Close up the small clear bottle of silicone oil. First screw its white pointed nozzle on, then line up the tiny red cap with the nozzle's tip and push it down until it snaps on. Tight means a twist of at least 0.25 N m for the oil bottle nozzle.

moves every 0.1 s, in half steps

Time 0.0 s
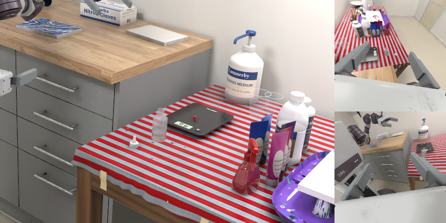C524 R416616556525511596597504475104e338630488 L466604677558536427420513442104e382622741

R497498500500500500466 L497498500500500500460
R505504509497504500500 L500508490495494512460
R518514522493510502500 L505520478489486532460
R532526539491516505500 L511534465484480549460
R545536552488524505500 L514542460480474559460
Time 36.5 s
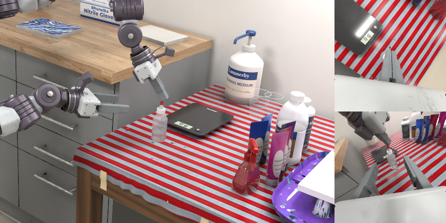C524 R481659615588517544545500411066e373667542 L513662629554583489481500402000e463586693

L496504502500500500500
L496496502
L496490502500500500515
L496488502
L496488499
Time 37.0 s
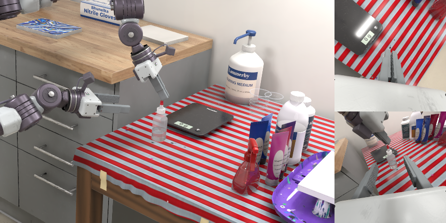C524 R482659615588518544545500411066e373667542 L513661630554584489481500402006e462586693

L496494499
L497502497
L494512501
L492516501
L492514501
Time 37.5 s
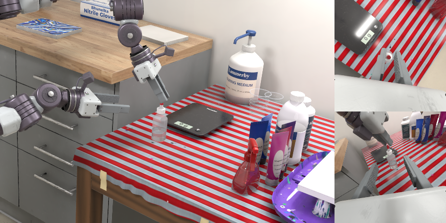C524 R482659615588518544545500411066e373667542 L512662630554584489481500402021e462586693

hold
hold
L498498499
L498498499500500500479
hold
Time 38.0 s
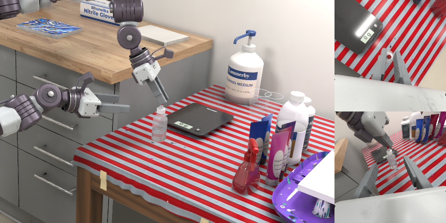C524 R482659615588518544545500411066e373667542 L512664630554584489481500402016e462587693

L497498500
hold
hold
hold
L497496500
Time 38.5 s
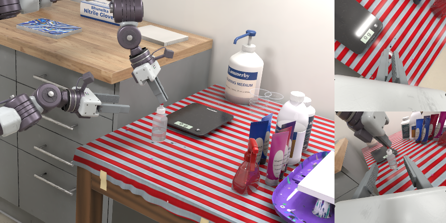C524 R482659615588518544545500411066e373667542 L512664630554584489481500402010e462587693

L497492500
L497488500
L496486499
L496490499
hold
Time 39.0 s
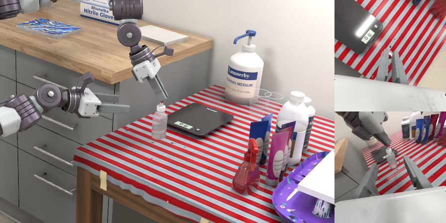C524 R481659615588517544545500411066e373667542 L512662630554584489481500402010e462586694

L498496499
hold
hold
hold
L496502499
